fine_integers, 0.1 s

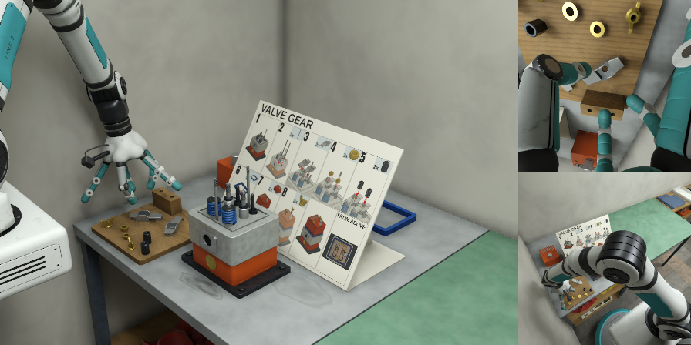R 503 291 86, 11 -13 -98, 74 68 0, 60, tips 0 -38 147, 113 -36 130, 22 30 146, -22 31 146, -113 -37 129. Base. Camera -161 -920 755, 59 69 -42, 75 -66 -1
50267,29075,8551,11960,27314,-1113,5988,0,-3814,14672,11251,-3643,12956,2232,3046,14623,-2195,3091,14646,-11268,-3677,12930,0,0,0

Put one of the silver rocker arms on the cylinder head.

50281,29030,8486,11972,27307,-1074,5960,0,-3708,14671,11254,-3640,12972,2242,3047,14618,-2208,3118,14654,-11293,-3634,12967,4,-2,0
